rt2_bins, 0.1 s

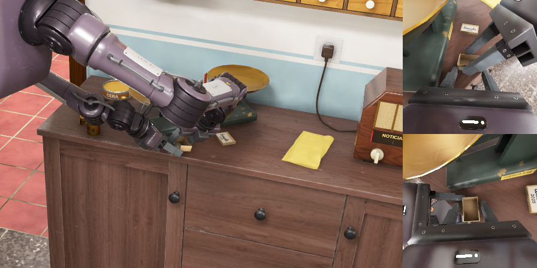R 483 -270 37, 14 63 -76, 85 -48 -24, 53. L 456 -257 19, 67 -38 -63, -49 -87 0, 58. Camera -918 -1198 1010, 74 46 -49, 55 -83 6

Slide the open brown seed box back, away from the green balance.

0 128 128 128 128 128 128 140 128 128 128 128 128 128 128
